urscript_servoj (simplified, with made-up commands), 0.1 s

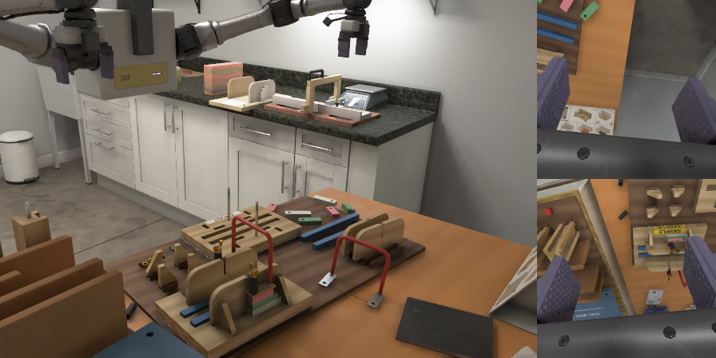R joints 134 64 -119 103 -70 97 -145, 464 -398 518, 0 0 -100, 0 100 0, 94. L joints 121 52 -115 64 106 -98 8, 583 497 519, 0 0 -100, 0 100 0, 94. Torso joints 572. Base. Camera 1482 -935 698, -62 70 -36, 74 67 3
right: servoj([2.3369, 1.1206, -2.0726, 1.7942, -1.2234, 1.6993, -2.5275])
right: rq_move(0)
left: servoj([2.1090, 0.9155, -2.0066, 1.1108, 1.8553, -1.7139, 0.1463])
left: rq_move(0)
set_torso([0.572])
set_base([0.000, 0.000, 0.0000])

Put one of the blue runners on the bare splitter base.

right: servoj([2.3365, 1.1186, -2.0722, 1.7917, -1.2220, 1.6995, -2.5282])
left: servoj([2.1090, 0.9128, -2.0065, 1.1058, 1.8553, -1.7157, 0.1439])
set_base([0.046, 0.002, -0.0445])
